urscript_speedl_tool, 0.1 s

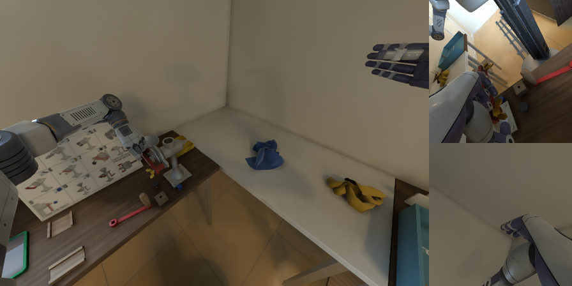R 356 49 358, -79 2 62, 62 4 79, 96, tips 15 -12 123, 21 106 124, 4 106 125, -13 107 122, -28 104 102. L -329 435 427, 7 100 0, -71 5 70, 31, tips 16 -15 107, 16 -79 108, 6 -44 71, -10 -41 62, -21 -39 56. Head -2 40. Camera 621, 0 64 77, 100 0 0

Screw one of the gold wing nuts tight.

speedl(in_tool([0.000, 0.000, 0.000, 0.00, 0.00, 0.00]), a=5) # right
rq_move(0) # right
set_thumb([0.000, 0.000, 0.000]) # right
set_index([0.000, 0.000, 0.000]) # right
set_middle([0.000, 0.000, 0.000]) # right
set_ring([0.000, 0.000, 0.000]) # right
set_little([0.000, 0.000, 0.000]) # right
speedl(in_tool([0.015, 0.000, -0.067, 0.00, 0.00, 0.00]), a=5) # left
rq_move(172) # left
set_thumb([0.000, 0.000, 0.000]) # left
set_index([0.000, 0.000, 0.000]) # left
set_middle([0.000, 0.001, 0.011]) # left
set_ring([0.000, 0.000, 0.000]) # left
set_little([-0.005, 0.002, 0.009]) # left
set_head([0.00, 0.00])
